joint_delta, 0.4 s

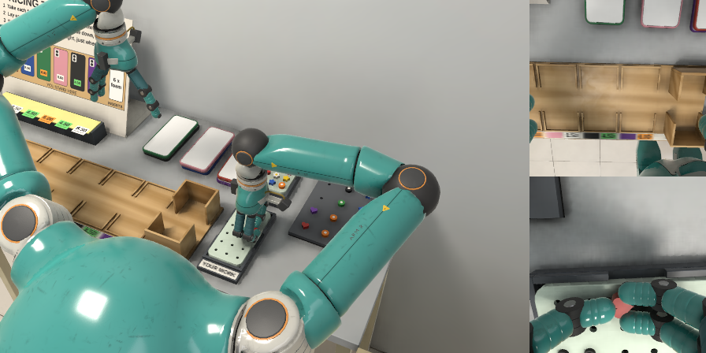R joints 134 55 -79 122 -75 87 94, 401 -44 24, 0 -1 -100, -100 -3 0, 2, tips 0 -10 129, 12 9 131, -12 8 130. L joints 157 88 -79 104 -56 115 -32, 427 266 245, 0 0 -100, 0 -100 0, 126, tips 0 75 145, 12 -74 147, -12 -74 147. Torso joints 259. Base. Camera -287 -416 928, 65 33 -69, 45 -89 0

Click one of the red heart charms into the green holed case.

R496499497502494497501498t500503498i500498499m500498499 B500500500
